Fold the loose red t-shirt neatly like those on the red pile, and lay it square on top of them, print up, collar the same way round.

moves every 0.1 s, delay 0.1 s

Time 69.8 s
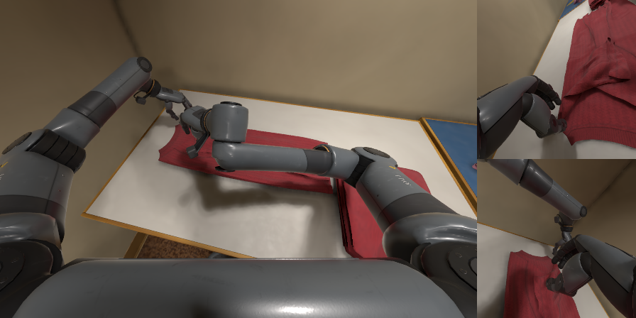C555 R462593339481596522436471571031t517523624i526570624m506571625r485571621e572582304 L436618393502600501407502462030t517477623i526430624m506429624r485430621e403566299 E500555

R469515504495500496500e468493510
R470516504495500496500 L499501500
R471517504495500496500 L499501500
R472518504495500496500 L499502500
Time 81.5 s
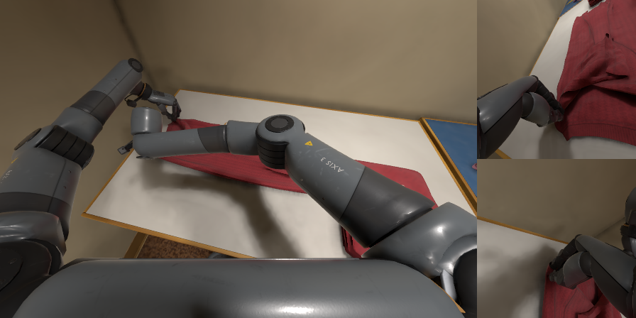C555 R417622348500600500426500568000t515537624i524552625m506551626r487547621e522562306 L425623394502600500407502462000t515460624i523454624m506447625r487452621e407566301 E500555

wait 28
R501495500 L501495500500500501500
R503490499501500501500e507490506 L503490499500500502500
R506483498501500502500e512482510 L505483499500500503500
R508479498500501503500e516485510 L507478498501500503500
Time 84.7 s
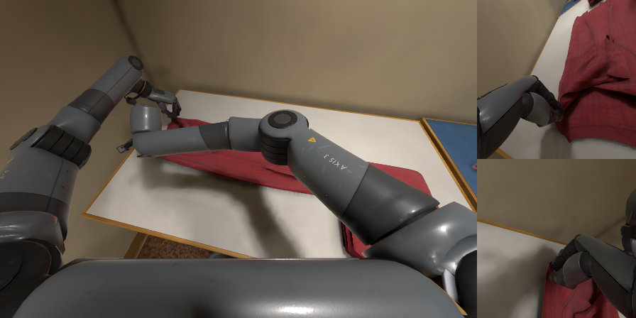C555 R418618347499600501426498568000t515537624i524552625m506551626r487547621e525558308 L426619394500600500407500462000t515460624i523454624m506447625r487452621e405564301 E500555

R511477497500501503500e519489510 L511475498501500504500
R513477496500501503500e520489510 L513477498500500504500
R515479496500501502500e523491508 L515478498500500504500
R517481496500501502500 L517480497501500503500
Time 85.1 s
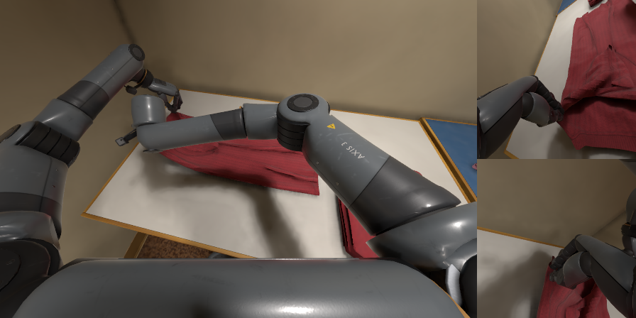C555 R423608346494600501428495569000t515537624i524552625m506551626r487547621e534554312 L432609393494600501408495462000t515460624i523454624m506447625r487452621e402561300 E500555

R519482496500502503500 L519481496501500503500
R521483495500502503500 L521483495501500503500
R523484494500502502500e526501505 L523484495501500503500
R525487494500502502500e529505503 L525485495500500502500
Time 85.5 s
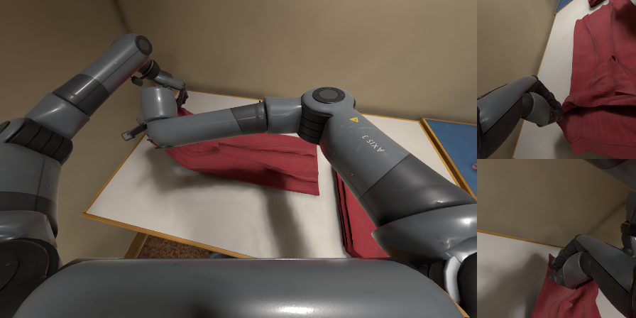C555 R432600344490599502430491571000t515537624i524552625m506551626r487547621e545553315 L441601392489599503408491462000t515460624i523454624m506447625r487452621e401559299 E500555

R525488495500502502500e528502502 L525487494500500502500
R524490495500502502500e527498501 L525490494501500502500
R519494495500502501500 L519494495
R512497497 L513496497
